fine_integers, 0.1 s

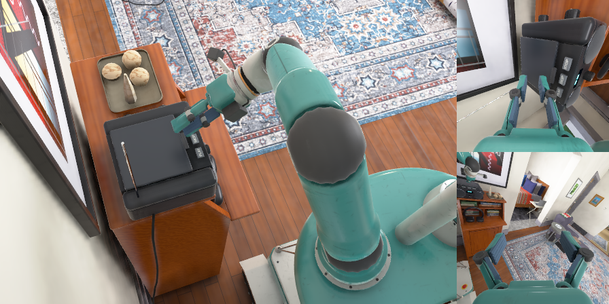R 340 -385 1302, 68 72 -13, 69 -57 44, 96. L 371 417 1116, 0 79 -61, 0 -61 -79, 22. Camera -56 528 1870, 41 -20 -89, -34 -94 6
34044,-38453,130182,-17739,-13095,-18946,9600,37089,41697,111628,-22281,11,4,2249

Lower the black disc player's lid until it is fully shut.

34090,-38428,130158,-17743,-13095,-18943,9600,37225,39418,114659,-22293,-53,50,5580
